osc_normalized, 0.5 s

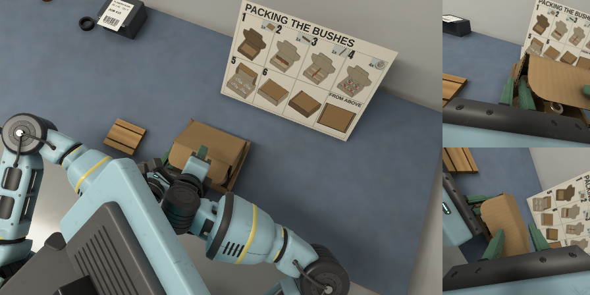R 515 -50 187, 70 18 -69, 71 -17 68, 50. L 533 33 100, 94 1 -34, 2 -100 3, 12. Base. Camera 298 -208 990, 31 14 -94, 40 -92 0

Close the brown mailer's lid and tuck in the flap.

[0.000, 0.000, 0.000, 0.000, 0.000, 0.000, 0.09, -0.132, 0.167, 0.042, 0.126, 0.202, -0.377, 0.78, 0.000, 0.000, 0.000]
